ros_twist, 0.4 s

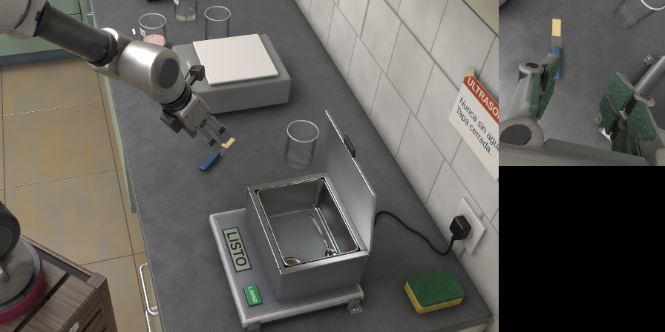R 687 -296 1027, 43 -20 -88, -29 -95 8, 60. Camera -91 -763 1890, 62 29 -72, 48 -88 5

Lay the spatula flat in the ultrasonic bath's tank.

twist: {linear: {x: 0.027, y: 0.044, z: -0.065}, angular: {x: -0.11, y: 0.15, z: 0.41}}
gripper: {position: 0.060}
